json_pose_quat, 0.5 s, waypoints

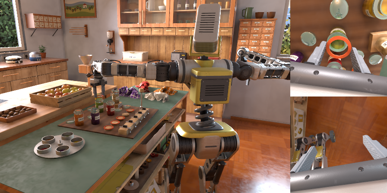R 295 -360 228, 0 0 -100, 0 -100 0, 110. L 427 587 134, 0 0 -100, 70 -71 0, 57. Base. Camera -1090 438 555, 95 -11 -28, -11 -99 1
{"right": {"position": [0.295, -0.360, 0.228], "rotation": [0.000, 1.000, 0.000, 0.000], "gripper": 0.110}, "left": {"position": [0.427, 0.587, 0.134], "rotation": [0.001, -0.926, -0.378, 0.000], "gripper": 0.057}, "base": [0.000, 0.000, 0.000]}

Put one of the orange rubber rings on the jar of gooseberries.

{"left": {"position": [0.425, 0.590, 0.113], "gripper": 0.053}}
